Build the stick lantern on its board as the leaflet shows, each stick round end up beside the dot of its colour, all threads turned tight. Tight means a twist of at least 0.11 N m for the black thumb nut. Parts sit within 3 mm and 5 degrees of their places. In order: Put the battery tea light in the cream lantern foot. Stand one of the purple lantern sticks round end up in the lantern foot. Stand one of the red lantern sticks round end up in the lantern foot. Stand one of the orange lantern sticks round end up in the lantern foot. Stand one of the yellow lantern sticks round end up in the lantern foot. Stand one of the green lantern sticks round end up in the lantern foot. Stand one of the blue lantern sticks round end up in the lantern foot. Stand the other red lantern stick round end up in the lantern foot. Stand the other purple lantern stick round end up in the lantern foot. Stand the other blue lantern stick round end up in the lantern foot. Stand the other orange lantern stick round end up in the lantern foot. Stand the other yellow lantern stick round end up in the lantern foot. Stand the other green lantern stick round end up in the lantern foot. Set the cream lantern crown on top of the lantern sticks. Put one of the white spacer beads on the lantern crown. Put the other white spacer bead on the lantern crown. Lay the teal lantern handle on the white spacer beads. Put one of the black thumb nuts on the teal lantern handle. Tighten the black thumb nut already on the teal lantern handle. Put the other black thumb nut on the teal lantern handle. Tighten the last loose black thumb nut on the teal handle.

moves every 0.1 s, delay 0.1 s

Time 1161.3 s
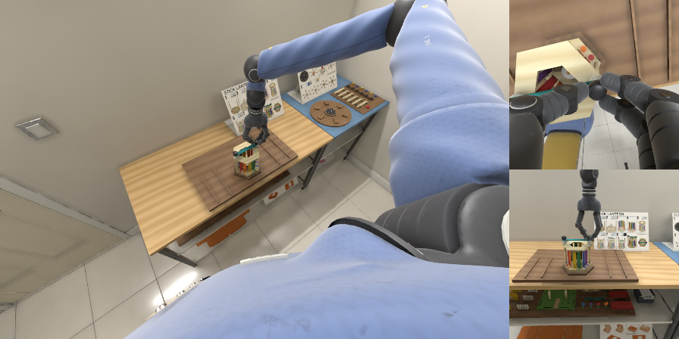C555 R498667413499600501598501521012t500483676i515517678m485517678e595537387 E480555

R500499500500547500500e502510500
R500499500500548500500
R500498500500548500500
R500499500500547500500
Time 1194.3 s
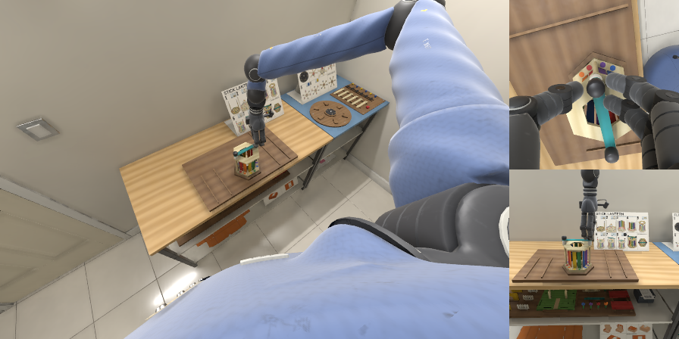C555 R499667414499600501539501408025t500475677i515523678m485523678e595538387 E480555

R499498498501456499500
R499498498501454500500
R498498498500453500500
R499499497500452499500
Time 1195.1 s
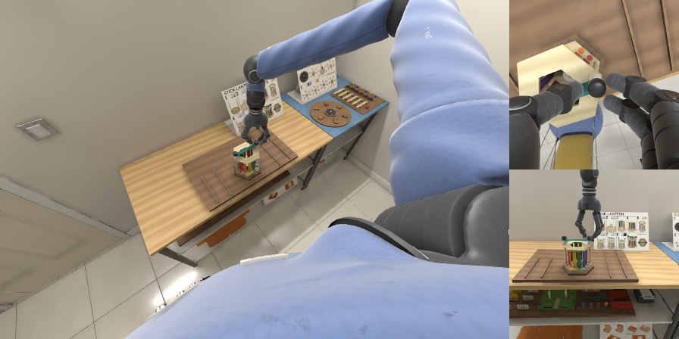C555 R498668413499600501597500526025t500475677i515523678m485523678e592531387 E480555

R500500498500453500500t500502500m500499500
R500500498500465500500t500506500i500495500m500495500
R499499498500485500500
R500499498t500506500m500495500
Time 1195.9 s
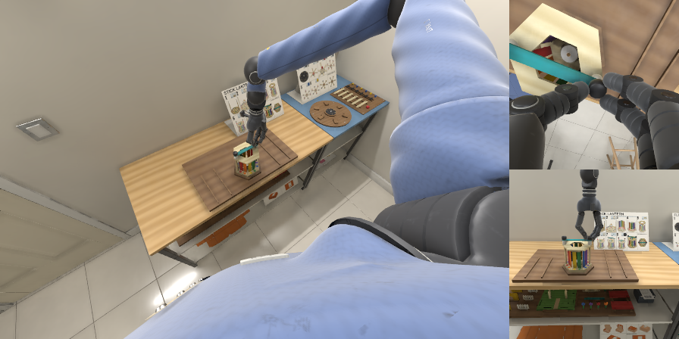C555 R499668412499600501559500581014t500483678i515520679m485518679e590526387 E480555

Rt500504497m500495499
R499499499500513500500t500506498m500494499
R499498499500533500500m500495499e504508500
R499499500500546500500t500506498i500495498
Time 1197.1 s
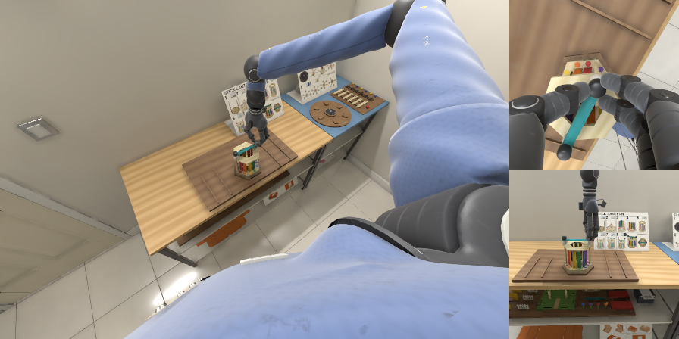C555 R499668414499600501576502435011t500484677i515517677m485516678e594537387 E480555

R501500499500547500500
R501500499500547500500
R501500498500547500500e504512499
R501500498500547500500
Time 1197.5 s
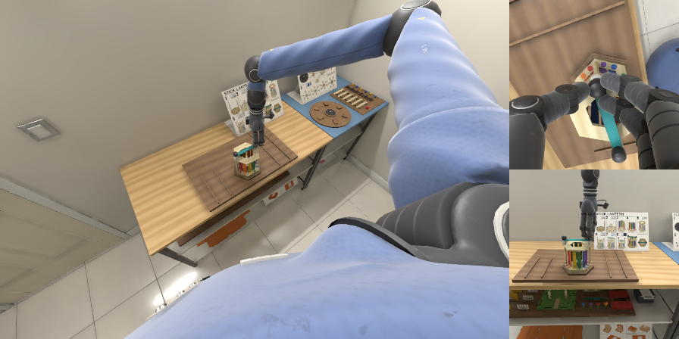C555 R499668414499600501514501401011t500483677i515517678m485516678e596542387 E480555

R501500498500547500500
R501500497500547500500e504511499
R501500497500547500500
R501500497500547500500
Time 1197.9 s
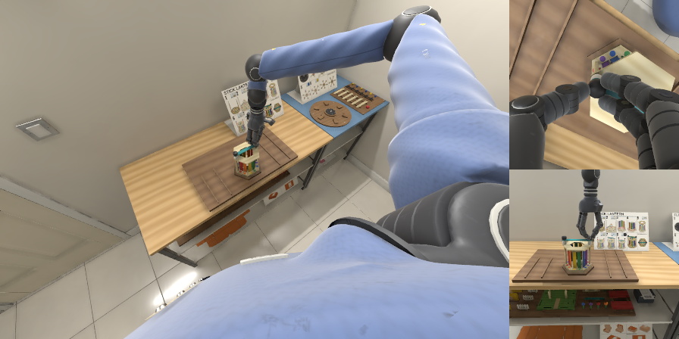C555 R500667414499600501445501416011t500483677i515517678m485516678e598546386 E480555

R500500497500547500500
R500500496500548500500e502509500
R500500496500548500500e502506499
R499500496500547501500e503509499
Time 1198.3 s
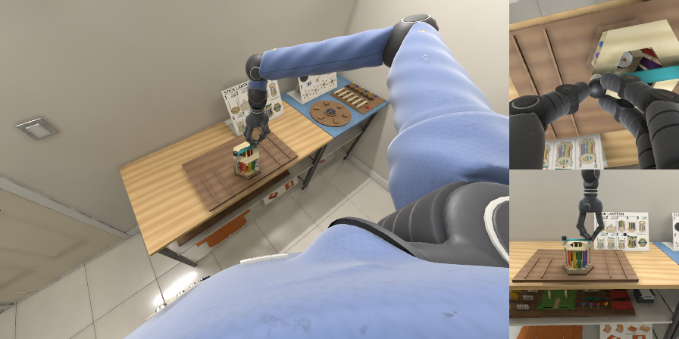C555 R500667414500600501403500474011t500484677i515517678m485517678e600549386 E480555

R499500497500547501500e503510499
R499500496500547500500
R498500496500547500500
R498500497500547500500t500504498m500496498e501510499
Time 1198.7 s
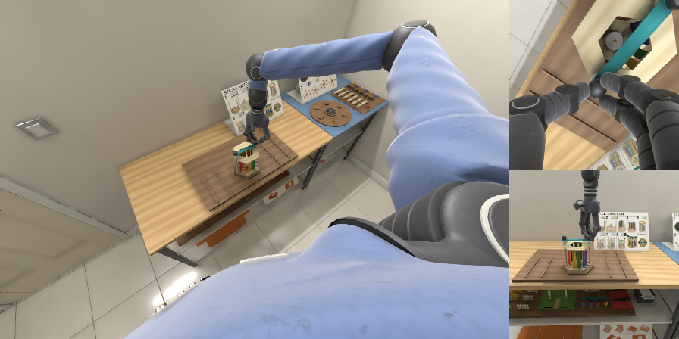C555 R500667413500600502410499544011t500484677i515517678m485518678e601552385 E480555

R498500497500547501500
R498500497500547501500e502507499
R498501498500542500500
R499500499500525500500t500503499
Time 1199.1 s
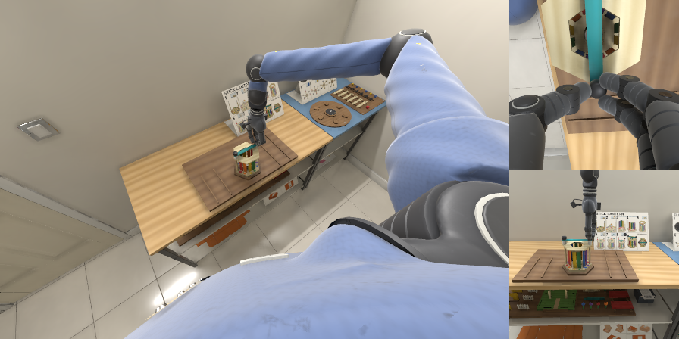C555 R500667413499600502461498592008t500485676i515516677m485516677e601556385 E480555

R499500499500509500500
hold
Rm500497500
R499498499500500500500
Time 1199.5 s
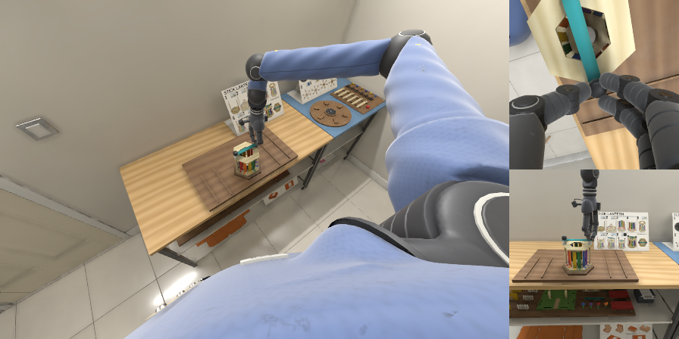C555 R500667413499600501475498597008t500485676i515516677m485516677e601557385 E480555

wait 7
Ri500498499
Rt500502500i500499500m500499500
Rt500499500i500501500m500501500
Rt500498500i500502500m500502500
Rt500497500i500504500m500503500
Rt500496500i500505500m500505500
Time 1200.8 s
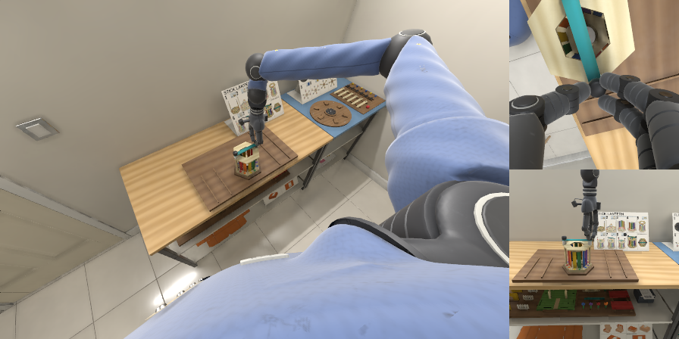C555 R500667413499600501475499597010t500484676i515516677m485516678e601557385 E480555

Rt500492500i500508500m500507500
R500498498i500505500
hold
hold
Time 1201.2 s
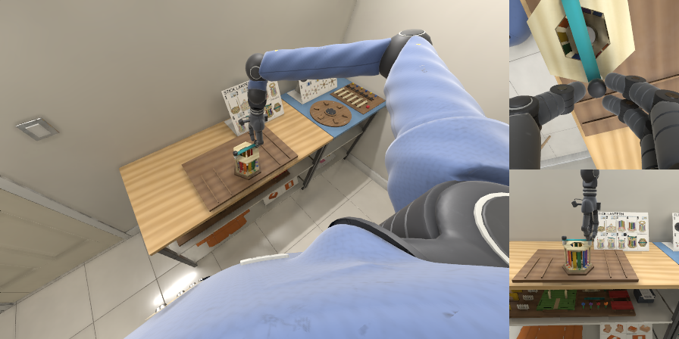C555 R500667412499600501475499597023t500477676i515523677m485523678e601557385 E480555

R499498499
R499499499500487500500e497487502
R499499499500470500500i500501500e495480503
R500497499500461500500
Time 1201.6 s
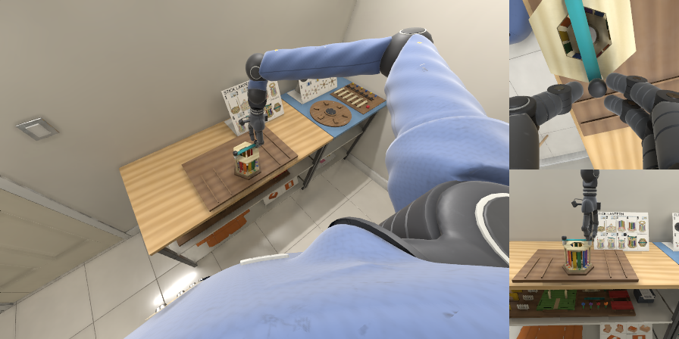C555 R500667412499600501468499595026t500475676i515524677m485524678e601554385 E480555

R501498499500457500500
R501500499500455499500i500500501e498494502
R500498501500454499500
R499498501500453500500e499491501
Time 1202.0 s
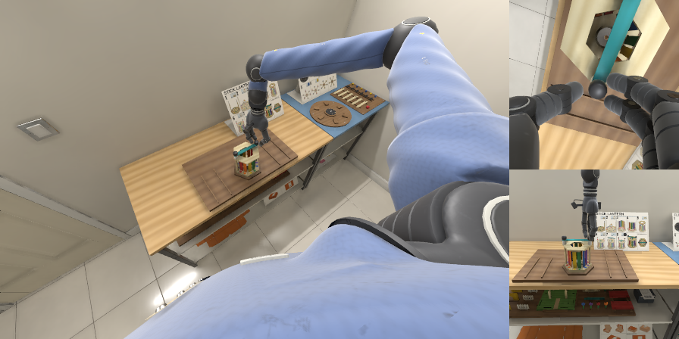C555 R500667413499600501418499557027t500475676i515524678m485524678e600550386 E480555

R500499500500453500500
R499498500501453500500
R499498500500453500500e497492501
R499498500500454500500
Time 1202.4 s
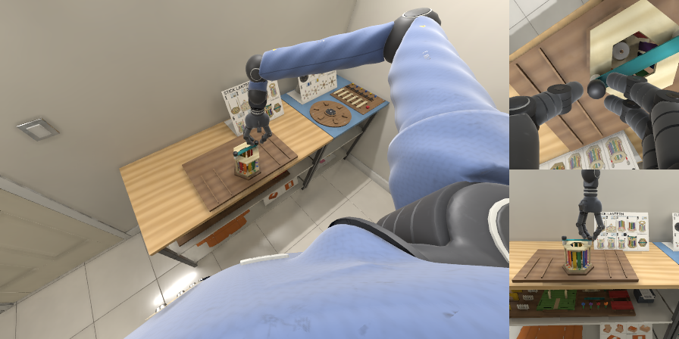C555 R500668413499600501401499488027t500475676i515524678m485524678e599546386 E480555

R499498499500453500500
R498499499501453499500e496493501
R498498500501453499500
R498498499500453500500e494491501
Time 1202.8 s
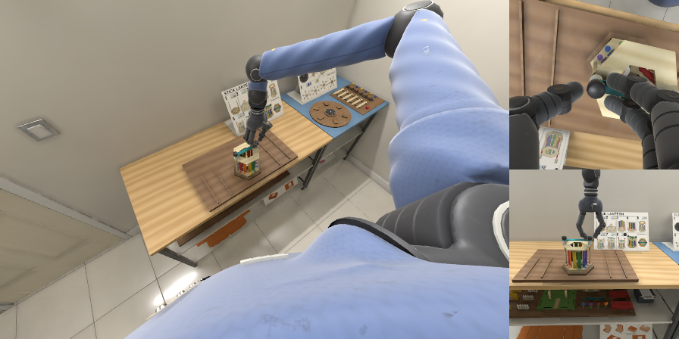C555 R500667414499600501433500426027t500475676i515524678m485524678e597542386 E480555

R498497499500453500500
R498499498500454500500
R498499498500455500500
R498498499500456500500
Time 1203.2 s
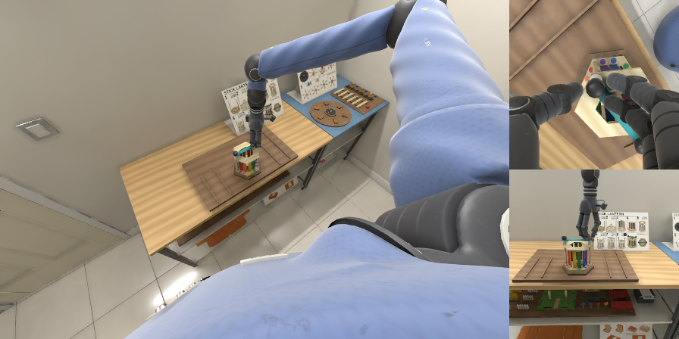C555 R499667414499600501498501400027t500475676i515524678m485524678e595537387 E480555

R498498498500455499500
R498498498501453500500
R498498498501451500500
R500498498500451500500
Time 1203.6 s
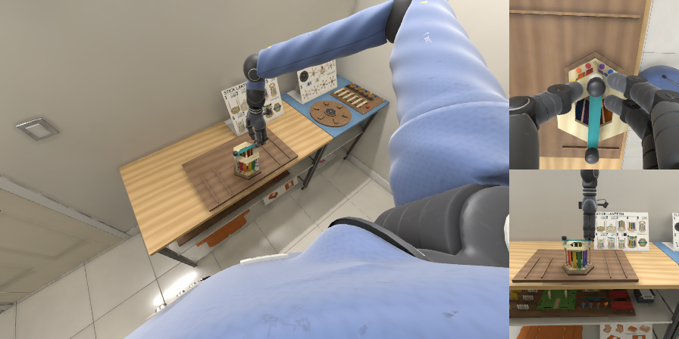C555 R498667414499600501563501422027t500475676i515524678m485524678e593534387 E480555

R499498497500451500500e495489500
R499499497500451500500
R499498497500452499500
R499499497500451499500
